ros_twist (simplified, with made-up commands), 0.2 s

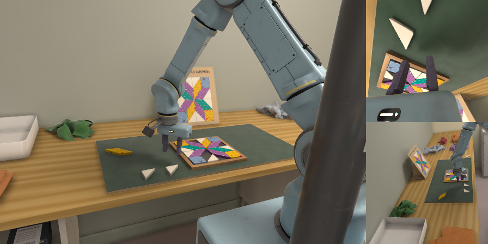R 496 173 61, 0 0 -100, 69 73 0, 36. Base. Camera -214 424 405, 87 -37 -32, -38 -92 4

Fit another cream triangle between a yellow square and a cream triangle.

twist: {linear: {x: -0.084, y: 0.206, z: -0.003}, angular: {x: 0.00, y: 0.00, z: 0.08}}
gripper: {position: 0.036}
cmd_vel: {linear: {x: 0.000, y: 0.000}, angular: {z: 0.00}}
